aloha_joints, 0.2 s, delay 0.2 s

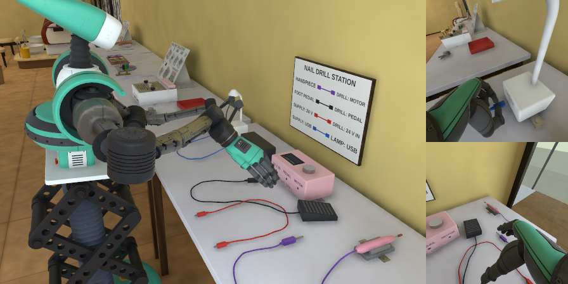R joints 88 87 -89 131 -139 80 -55, 469 -357 174, 39 17 -91, 42 -91 0, 96, tips 15 -12 123, 21 106 124, 4 106 125, -13 107 122, -28 104 102. L joints 40 13 -26 76 -17 -92 112, 633 263 32, 42 -3 -91, -4 -100 1, 3, tips 18 -33 107, 18 -57 109, 7 -46 62, -10 -43 56, -22 -42 51. Torso joints 264. Base. Camera -4 -1155 686, 35 84 -41, 92 -39 -1
[0.704, 0.223, -0.455, 1.318, -0.303, -1.603, 1.960, 0.03, 0.018, -0.033, 0.107, 0.018, -0.057, 0.109, 0.007, -0.046, 0.062, -0.010, -0.043, 0.056, -0.022, -0.042, 0.051, 1.531, 1.515, -1.558, 2.293, -2.431, 1.394, -0.964, 1.00, 0.015, -0.012, 0.123, 0.021, 0.106, 0.124, 0.004, 0.106, 0.125, -0.013, 0.107, 0.122, -0.028, 0.104, 0.102, 0.264, 0.000, 0.000, 0.000]

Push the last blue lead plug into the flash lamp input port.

[0.764, 0.191, -0.461, 1.222, -0.312, -1.609, 2.010, 0.00, 0.019, -0.044, 0.101, 0.021, -0.046, 0.102, 0.007, -0.046, 0.062, -0.011, -0.044, 0.055, -0.021, -0.042, 0.051, 1.531, 1.512, -1.558, 2.290, -2.430, 1.394, -0.965, 1.00, 0.015, -0.012, 0.123, 0.021, 0.106, 0.124, 0.004, 0.106, 0.125, -0.013, 0.107, 0.122, -0.028, 0.104, 0.102, 0.263, 0.000, 0.000, 0.000]
